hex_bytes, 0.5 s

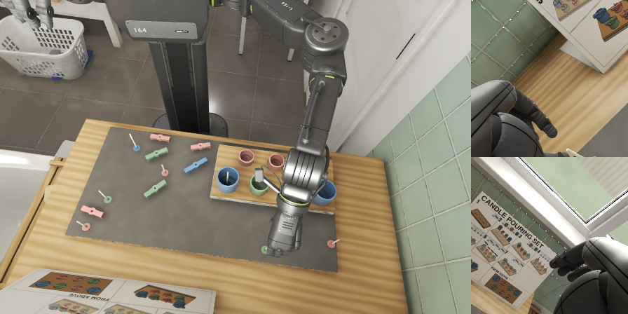R -192 206 324, -5 99 -10, -21 -11 -97, 81, tips 13 -10 103, 18 89 104, 3 90 105, -11 90 102, -24 88 86. L 118 617 124, -1 100 -6, 23 6 97, 9, tips 13 -24 105, 13 -55 105, 6 -37 62, -8 -34 55, -18 -33 50. Base. Camera 713, 5 87 48, 100 -6 0

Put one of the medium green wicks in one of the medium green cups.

80080080080080080000080080080080080080080080080080080080080080080080181392C800800800E1B800800800800800800800800800800800800800800800800800800
